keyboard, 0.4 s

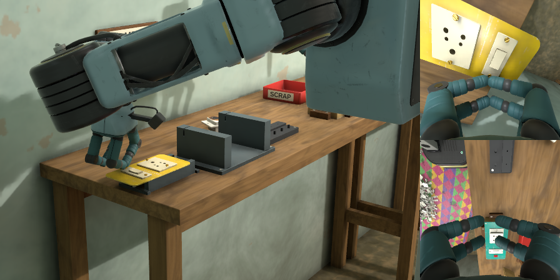R 265 291 1483, 0 100 0, -79 0 62, 14, tips 19 -15 109, 19 15 109, -19 15 109, -19 -15 110. L -174 408 1083, -8 99 7, -30 4 -95, 0, tips 19 4 107, 19 -9 110, -19 -6 109, -19 6 109. Base. Camera 434, 0 31 95, 100 0 0

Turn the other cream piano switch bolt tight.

R> x1 L> a2 r3 s2 thumb 0 2 0 index 0 -7 3 middle 0 -6 3 ring 0 5 3
